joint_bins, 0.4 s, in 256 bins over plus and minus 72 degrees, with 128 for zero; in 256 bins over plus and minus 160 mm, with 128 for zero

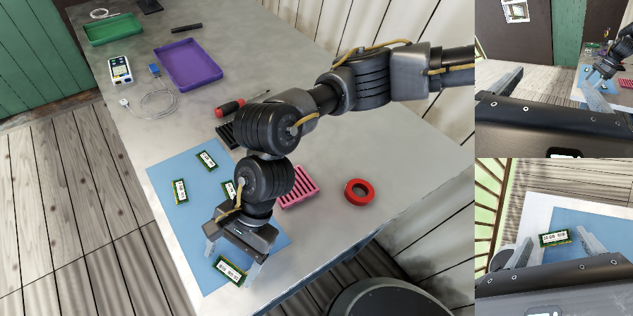R joints 60 22 -63 81 -67 -23 -111, 612 -71 38, 25 43 -86, 87 -49 1, 83. L joints 11 60 -35 134 4 -23 -142, 510 231 232, 83 -55 -7, -55 -79 -26, 110. Torso joints 785. Camera 563 71 581, 9 -59 -80, -99 -12 -3

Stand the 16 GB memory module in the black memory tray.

127 128 128 127 129 128 127 192 128 128 128 128 128 128 128 255 128
